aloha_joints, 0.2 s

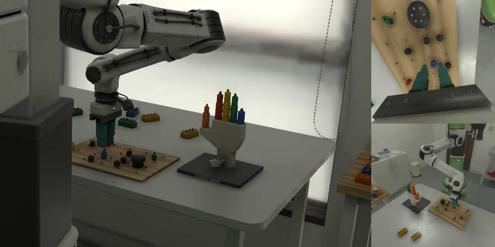R joints 38 86 -120 117 72 -66 14, 774 82 63, 0 0 -100, -94 35 0, 27. Torso joints 414. Base. Camera -857 -365 651, 95 12 -29, 15 -99 6
[0.661, 1.507, -2.086, 2.038, 1.258, -1.147, 0.246, 0.29, 0.414, 0.000, 0.000, 0.000]

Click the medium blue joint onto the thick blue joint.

[0.650, 1.477, -2.109, 2.007, 1.233, -1.141, 0.242, 0.29, 0.414, 0.000, 0.000, 0.000]
